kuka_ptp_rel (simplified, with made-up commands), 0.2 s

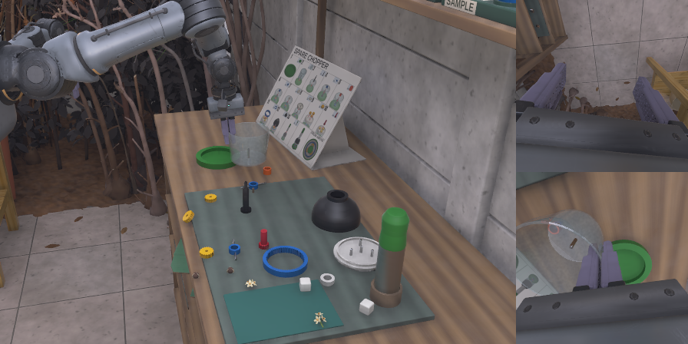R joints -15 114 -9 101 -62 13 94, 370 -595 112, 1 -8 -100, -21 97 -8, 7. L joints 64 -20 -10 40 -1 -106 23, 666 -11 140, 0 0 -100, 0 100 0, 94. Torso joints 732. Base. Camera -1049 -714 716, 89 2 -45, 3 -100 0

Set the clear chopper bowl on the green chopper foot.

R: PTP_REL {A1 -10.80, A2 3.41, A3 10.34, A4 1.03, A5 2.19, A6 0.28, A7 3.93}
R: GRIP(0.0)
L: PTP_REL {A1 -0.06, A2 0.02, A3 -0.02, A4 -0.12, A5 -0.01, A6 0.18, A7 0.00}
SET_torso({t1 1.5})
